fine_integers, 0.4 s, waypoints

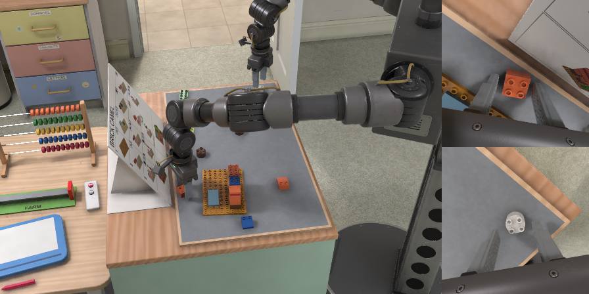R 577 -219 862, 0 0 -100, -18 -98 0, 48. L 636 366 828, 0 0 -100, 77 -63 0, 48. Base. Camera 93 1448 2035, 27 -71 -65, -94 -34 -2
57713,-21906,86246,31270,-2869,26,4763,63629,36600,82777,28371,13422,-69,4794,0,0,0

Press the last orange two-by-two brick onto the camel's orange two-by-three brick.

57719,-21941,86240,31277,-3034,-50,4762,63628,36581,82756,28317,13523,-34,0,-1,0,2
